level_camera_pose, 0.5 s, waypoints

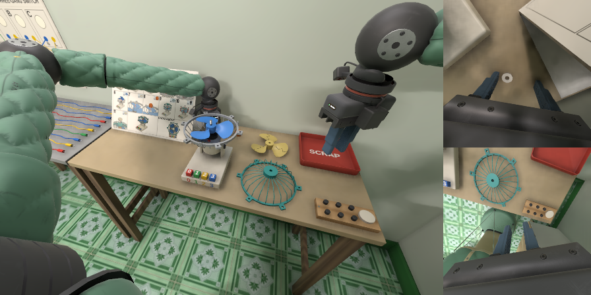R 253 262 306, 0 100 0, 97 0 24, 25. L -50 492 687, 0 100 0, -48 0 88, 74. Camera 509, 0 65 76, 100 0 0
R563565327500600500597500524025 L487623422500600500452500588074

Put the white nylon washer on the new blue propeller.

L487624421500600500452500588034
